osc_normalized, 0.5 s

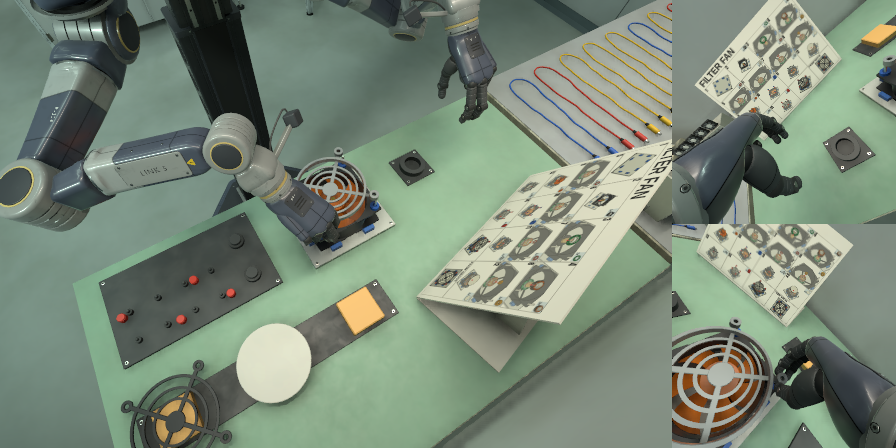R 504 -22 90, -6 13 -99, 90 43 0, 8, tips 14 36 124, 24 59 125, 5 59 125, -10 43 56, -22 42 51. L 423 350 146, 1 0 -100, -100 0 -1, 62, tips 15 -8 124, 23 -85 125, 6 -85 125, -10 -40 66, -22 -39 60. Base. Camera 785 -153 680, -40 24 -88, 51 86 0

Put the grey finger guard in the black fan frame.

[0.002, 0.000, 0.019, -0.060, -0.067, -0.053, 1.00, -0.001, -0.008, 0.004, 0.000, 0.000, 0.000, 0.000, 0.000, 0.000, 0.000, 0.000, 0.000, 0.000, 0.000, 0.000, 0.000, 0.000, 0.000, 0.000, 0.000, 0.000, -0.29, 0.000, 0.000, 0.000, 0.000, 0.000, 0.000, 0.000, 0.000, 0.000, 0.000, 0.000, 0.000, 0.000, 0.000, 0.000, 0.000, 0.000, 0.000]
